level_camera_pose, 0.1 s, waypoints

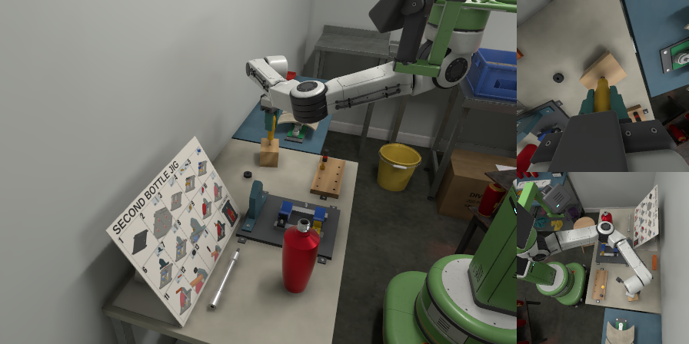R 77 643 1242, 0 100 0, 54 0 84, 27. Base. Camera 797, 2 57 82, 100 -4 0
R519661561500600500554500584027 B500500500

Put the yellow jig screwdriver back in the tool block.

R519661561500600500554500584000 B500499500
